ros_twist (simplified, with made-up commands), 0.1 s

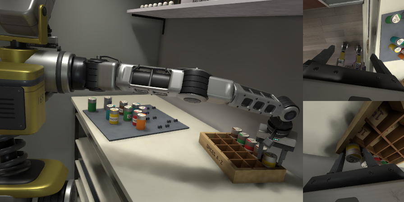R -27 -822 74, 27 -20 -94, 61 79 1, 55. L 402 37 272, 0 0 -100, 0 -100 0, 110. Base. Camera -685 -275 444, 95 -16 -27, -14 -99 10

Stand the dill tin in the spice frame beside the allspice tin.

right_twist: {linear: {x: 0.009, y: 0.006, z: 0.163}, angular: {x: 0.00, y: 0.00, z: 0.04}}
right_gripper: {position: 0.055}
left_twist: {linear: {x: 0.000, y: 0.000, z: 0.000}, angular: {x: 0.00, y: 0.00, z: 0.00}}
left_gripper: {position: 0.110}
cmd_vel: {linear: {x: 0.000, y: 0.000}, angular: {z: 0.00}}
